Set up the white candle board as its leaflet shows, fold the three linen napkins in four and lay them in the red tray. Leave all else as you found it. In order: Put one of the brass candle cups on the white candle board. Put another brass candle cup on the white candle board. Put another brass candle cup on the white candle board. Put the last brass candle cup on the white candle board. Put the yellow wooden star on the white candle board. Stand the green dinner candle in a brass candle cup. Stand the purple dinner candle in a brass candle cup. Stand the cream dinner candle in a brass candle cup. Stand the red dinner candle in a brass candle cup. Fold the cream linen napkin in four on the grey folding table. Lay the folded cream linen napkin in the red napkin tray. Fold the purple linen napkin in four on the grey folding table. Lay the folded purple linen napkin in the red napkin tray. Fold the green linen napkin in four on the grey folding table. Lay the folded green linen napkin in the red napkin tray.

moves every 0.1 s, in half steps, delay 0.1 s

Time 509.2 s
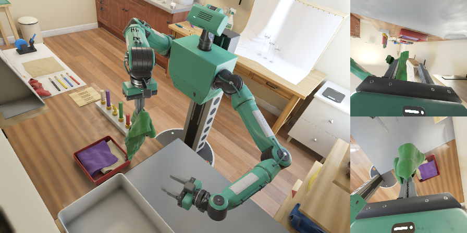C542 R485638401500600500413500451002e470599493 L518692366418520553446500416055e637676394

R502528502
R502520504
R500512504
R500504504
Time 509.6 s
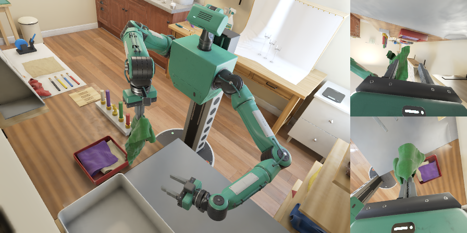C542 R485645401500600500413500451002e468602493 L518692366418520553446500416055e637676394

hold
hold
hold
hold
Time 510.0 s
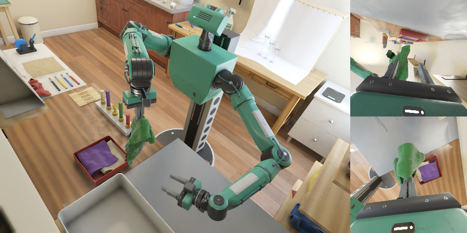C542 R485646401500600500413500451002e467602493 L518692366418520553446500416055e637676394

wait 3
R500496502500496500500e513500493 L500498506
R500496502500488500500 L497500508e494514502
R502496504500482500500 L497502510
R500498504500478500500 L495502514502500500497
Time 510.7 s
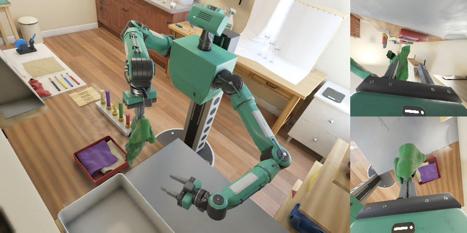C542 R485645401500600501416501446002e468601492 L518693366418521553446500416055e637677394

R500498504500476500500 L495500514
R500496504500474500500 L495502516
R500496504500472500500 L497504516
R500496504500472500500 L497504514500502502500
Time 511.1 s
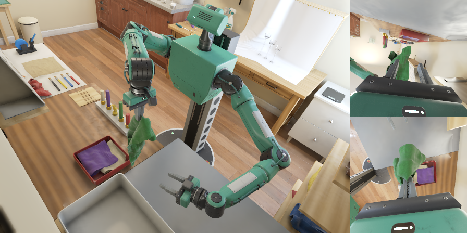C542 R485645401500600501428501431002e468602492 L516694369418520553446501416052e638678395

R502496504500474500500 L495502514
R502496504498474500500e504500496 L493502516
R500496504498472500500 L495502516
R500496506500472500500 L497502516500500500497e496514504
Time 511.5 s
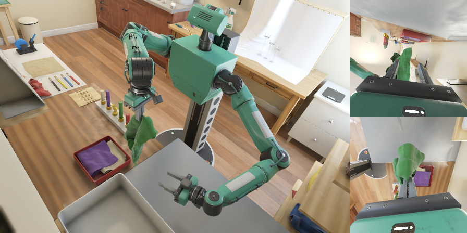C542 R485645401500600500446500416002e468603492 L515695372418519554445500416052e638679395

R500498504500474500500 L495504514
R500496504500474502500 L495504514500502500500
R500496504500472500500 L495502514
R502496504500472500500 L495502516
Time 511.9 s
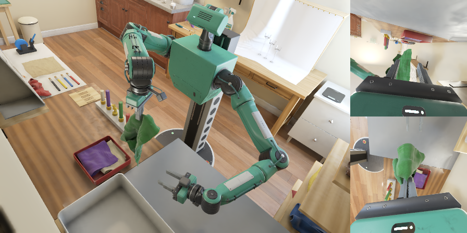C542 R485644401500600501462501407002e467603492 L514696374418519554445500417049e637680396

R500498504500474500500 L495504516
R500496504500472500500 L495504514500500502497
R500496504498472500500e504502496 L495504516
R502496504498474500500 L495502516
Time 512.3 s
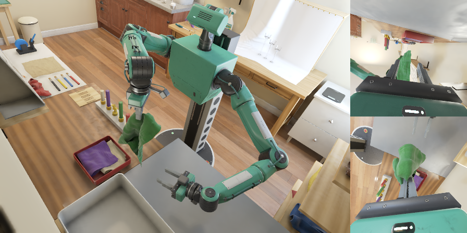C542 R485644401500600501483501402002e467604491 L513697377418518555445500417046e638681396

R502496506500474500500 L495502516500502500500
R500496504500472500500 L495502514
R500496502500472500500 L495504514
R500496504500474500500 L495504514
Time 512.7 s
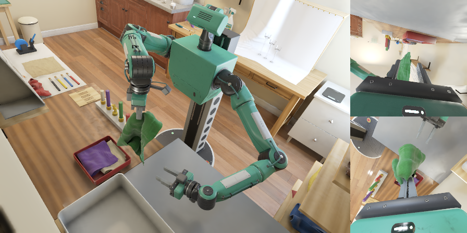C542 R485644401500600501503501400002e467604491 L512698380419518555444500417046e637682396

R502496504500474502500 L497502516502500502500
R500496504500474502500e508500499 L497502516
R502498504500476500500 L497502512500502500500
R500496504498480500500 L495502510500502500497
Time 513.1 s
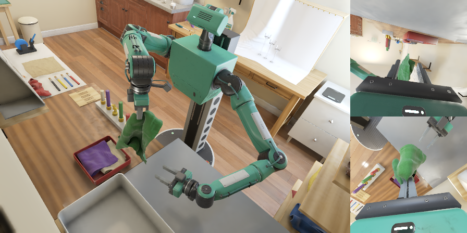C542 R485643401499600501523501403002e467605491 L511699382419517556444500417046e638683397

R498498504498486500500 L495500508
R500496504500490500500 L497500508
hold
hold
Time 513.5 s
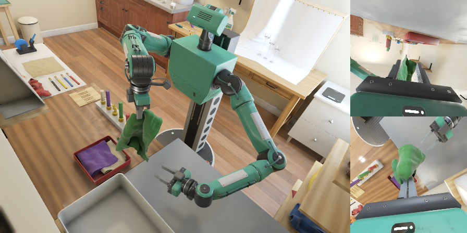C542 R485643401499600500533501406002e467605491 L510700383419517556443501418043e637684397

hold
hold
hold
hold
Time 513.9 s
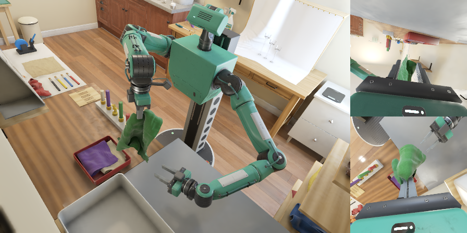C542 R485643401499600500533501405002e467605491 L510700383419517556443501418043e637684397

hold
hold
hold
hold
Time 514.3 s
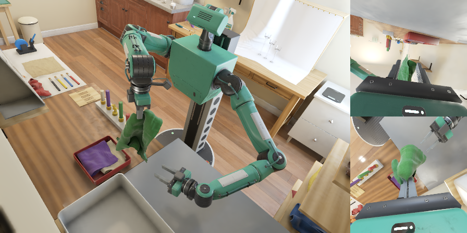C542 R485643401499600500533501405002e467605491 L510700383419517556443501418043e637684397

hold
hold
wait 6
L495498508
L489498513500500502497
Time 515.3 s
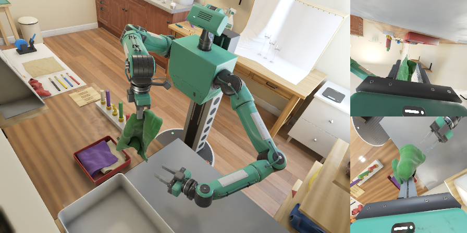C542 R485643401499600500533501405002e467605491 L510700383419517556443501418043e637684397

L481498519502498504500
L474500524502498504497e481532507
L472500526502500504500e479536508
L472502526504498502500
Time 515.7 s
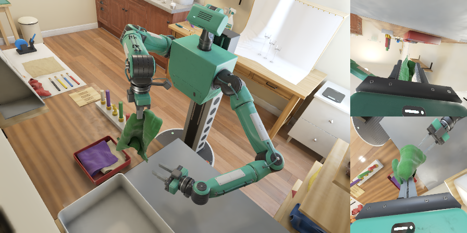C542 R485643401499600500533501405002e467605491 L506700387418514556444500417037e635687397

L470500526504498504500
L470500528502500504495
L470500528
L470500524500498502500
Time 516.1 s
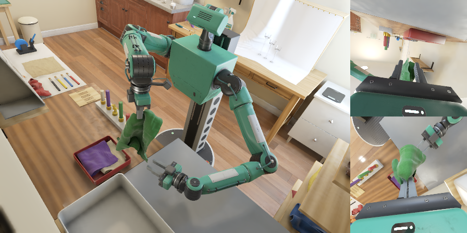C542 R485643401499600500533501405002e467605491 L500701392418511556444500417032e631692398

L472500520
L479500518500500500500
L485500515
L489500509500500500497
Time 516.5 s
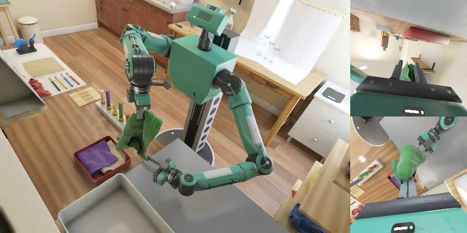C542 R485643401499600500533501405002e467605491 L494701396417510555445500417032e627695398

hold
L500498504
hold
hold
hold
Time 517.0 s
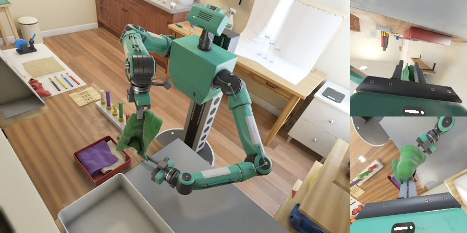C542 R485643401499600500533501405002e467605491 L493702397417510555445500417029e626696398

hold
L500498502500500500471
hold
hold
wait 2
